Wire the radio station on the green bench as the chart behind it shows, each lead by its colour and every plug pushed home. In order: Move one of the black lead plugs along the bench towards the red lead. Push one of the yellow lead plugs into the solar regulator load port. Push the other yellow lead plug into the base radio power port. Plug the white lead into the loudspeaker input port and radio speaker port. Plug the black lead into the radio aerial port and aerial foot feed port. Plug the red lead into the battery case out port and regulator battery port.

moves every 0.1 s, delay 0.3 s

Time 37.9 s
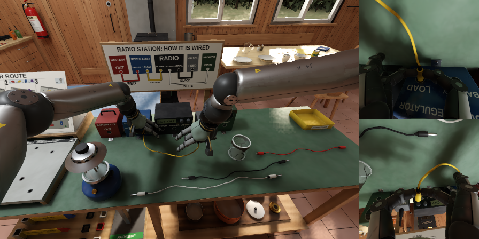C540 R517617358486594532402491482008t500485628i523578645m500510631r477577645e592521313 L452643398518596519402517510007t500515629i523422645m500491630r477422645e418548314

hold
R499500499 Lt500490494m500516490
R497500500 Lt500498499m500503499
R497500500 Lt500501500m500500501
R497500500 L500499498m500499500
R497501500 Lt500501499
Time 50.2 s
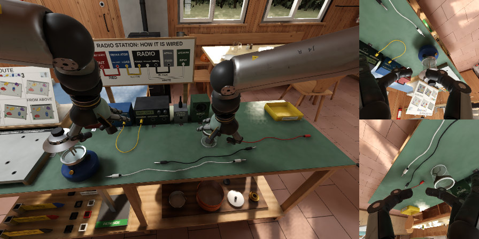C540 R542610357521594526422500563024t500478629i523602629m500520631r477602629e586511310 L434584339473594522437499423024t500522629i523398630m500480630r477400631e401493277

hold
hold
hold
hold
hold
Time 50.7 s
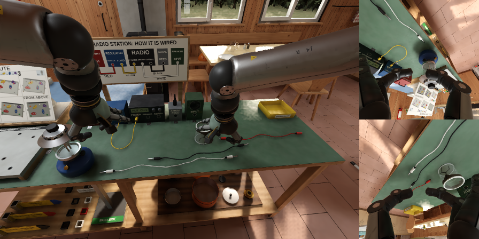C540 R542610357522594526422500563024t500478629i523602629m500520631r477602629e587511310 L434584339473594521437500423024t500522629i523398630m500480630r477400631e402493276

hold
hold
hold
R504503501500505501500 L499508500500498500500
R510508504499510503500 L498517501500495499500
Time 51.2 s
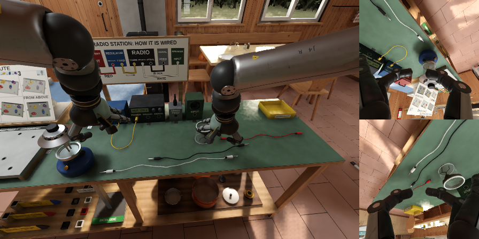C540 R542610356521594526422500563024t500478629i523602629m500520631r477602629e587510310 L434584339473594522437500423024t500522629i523398630m500480630r477400631e401493276

R514512508499513504500 L496530503501491498500
R515514510499516505500 L493540505501488498500
R516515509498517505500 L492546505501486498500e500523524
R516515509498517505500 L492547506501486497500e501524523
R515516508499518505500 L492548505501486497500e499528523
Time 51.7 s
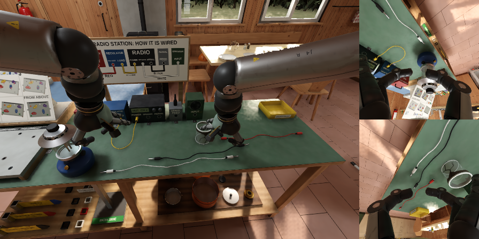C540 R546613359521595522431498573024t500478629i523602629m500520631r477602629e589514311 L433592340473594520443501418024t500522629i523398630m500480630r477400631e401497281

R513517506499517505500 L492548505501486497500e499531523
R511523506499513504500 L492549506501486497500e495538523
R510531505500509502500 L492548506502486497500e492543521
R506540503500505501500 L492546506502486498500e494541518
R503544500 L492543505501487498500e492542514
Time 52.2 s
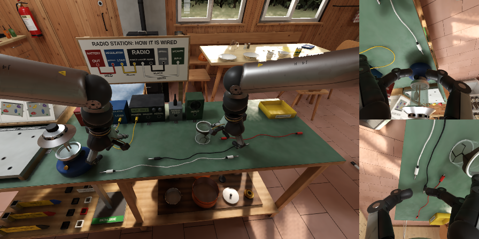C540 R554622363518598513459496591024t500478629i523602629m500520631r477602629e594522313 L428618343473595513467503406024t500522629i523398630m500480630r477400631e401511293

R500536499e500529509 L494533503501491498500e494534509
R500525499e502525506 L496522501501494498500
R501511499 L499509500501497499500
R500502498
L500499499
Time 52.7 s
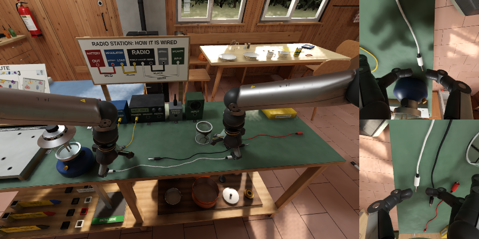C540 R557643365517598510468496594024t500478629i523602629m500520631r477602629e594535317 L424643346474596508491506401024t500522629i523398630m500480630r477400631e397532301

hold
hold
hold
R501505499 L500505500
R501510499 L500510500500499500500e500515504
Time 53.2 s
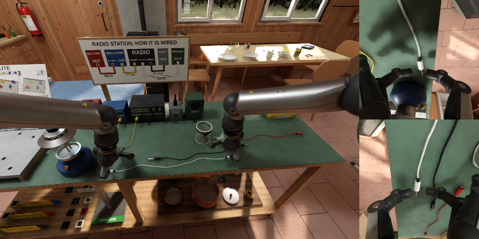C540 R557647365517598510467496594024t500478629i523602629m500520631r477602629e595538318 L424645347475596508494506400024t500522629i523398630m500480630r477400631e396534302

R501512499 L500513500e499518504
R501512499501500500500e500513502 L500513500e500516504
R500510499e501514502 L500511499
R501509499e500513502 L500509499
R500505499e500507501 L500505499
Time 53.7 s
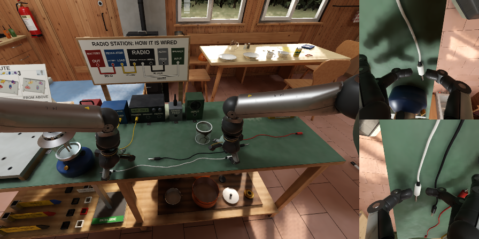C540 R557651365517598510467495594024t500478629i523602629m500520631r477602629e594540319 L424650347475596507495506400024t500522629i523398630m500480630r477400631e396539303

Re499504501
L500501499
Lt500501501
hold
Rt500499501 Lt500501502
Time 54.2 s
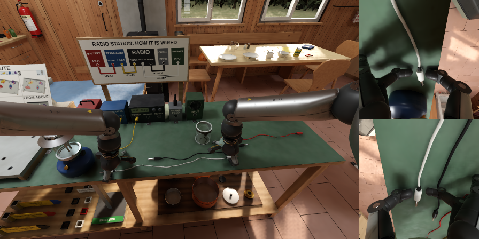C540 R557654365517598511467495594024t500479629i523602629m500520631r477602629e595545319 L423653348474596507495506400024t500521628i523398630m500480630r477400631e396542304

Rt500500501m500498500 Lt500500502m500501501r500498498
Rt500504500m500495500 Lt500496501m500504500
hold
Rm500495500 Lm500505500
Rt500503501m500495500 Lt500497500m500505500
Rt500503501m500495500 Lt500498501
Rm500495500 Lt500498501m500505500
Rt500499500m500499499 Lt500497501m500505500
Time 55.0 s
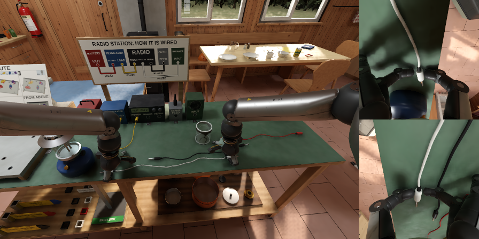C540 R557654365516598511467495594015t500482628i523602629m500515631r477602629e595545319 L424653348474596507495506400016t500518628i523398630m500484630r477400632e396542304

Rt500501499i500499501m500496497r500499501 Lt500501501m500501500
Rt500503497i500497503m500493495r500496503 Lt500499499i500501501m500503498r500498498
Rt500505497i500495505m500491494r500493506 Lt500497498i500505504m500507496r500501501
Ri500494505m500492496r500493505 Lt500495497i500506505m500509494r500504504
Rt500505498i500494505m500492497r500494505 Li500506505m500508495r500506505
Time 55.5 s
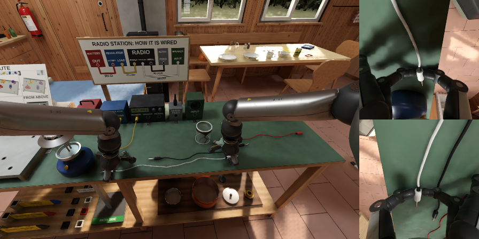C540 R557654365516598511467495594011t500483628i523602629m500512630r477602630e595545319 L424653348474596507495506400011t500517629i523398630m500488631r477400632e396542304

Ri500494505r500494505 Lt500494498i500506505m500509496r500507505
Rt500506498i500494505m500492497r500493504 Li500506505r500507505
Ri500494505m500491496r500494504 Li500506505
R501500499i500493505r500495503 Lt500494498i500506505r500505503
Rt500506497i500492506m500490495r500493504 Li500508506
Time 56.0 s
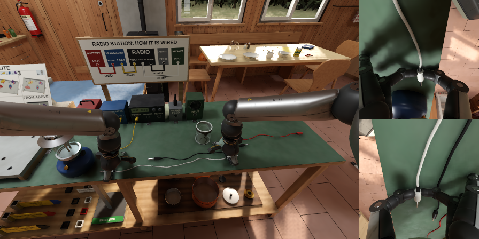C540 R557654365516598511467495594009t500484628i523597634m500510630r477593637e595545319 L424653348475596508495507400009t500516628i523401633m500490629r477407637e396542304

Rr500495503 Li500509506r500504502
Lt500494497r500504502
Rr500497502
R500499498t500508496i500495504m500488494r500498501 L499499498t500492496i500507505m500511494r500503502
R500492498t500513493i500496503m500481488r500500499 L499492498t500487493m500519488r500502501
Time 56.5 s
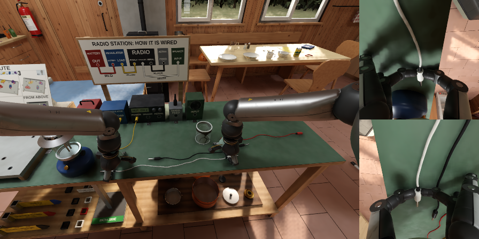C540 R557654366516598512467494594008t500484628i523595636m500510630r477584643e596545319 L424653348475596508495507400008t500516628i523404635m500490630r477414642e396542304

R500482498t500516490i500496503m500477483r500501499 L500482498t500484490m500523483r500502501
R500471499m500477483r500499500 L500471499t500486491i500507504m500521485
R499465498t500513492i500498501m500480487r500495502 L500465499t500488493i500507504m500517490r500503501
R497463497500497500500t500510495i500497502m500485492r500493503e501480495 L502463499500503500500t500492496i500507504m500512494r500504502
R495467497500493500500t500508496m500488494e500480495 L504467498500507501500i500507504
